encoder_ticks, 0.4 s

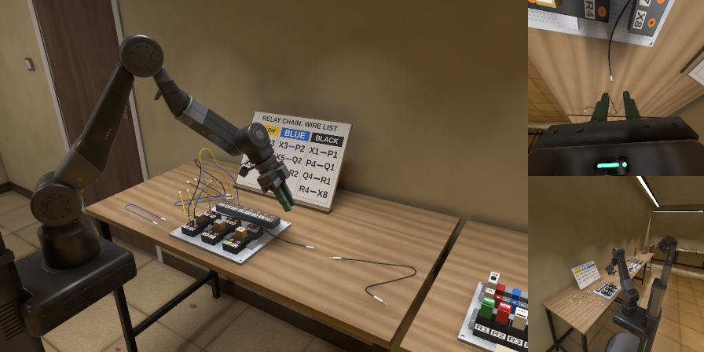R joints 32 45 87 -38 33 -107, 507 -433 129, 11 -46 -88, 97 24 -1, 26. Torso joints 473. Base. Camera -372 -1022 677, 73 56 -39, 59 -80 -5
2417,2559,3033,1619,2423,829,26,473,0,0,2048

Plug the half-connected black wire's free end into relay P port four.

2416,2585,3123,1217,2353,1228,26,473,0,0,2048
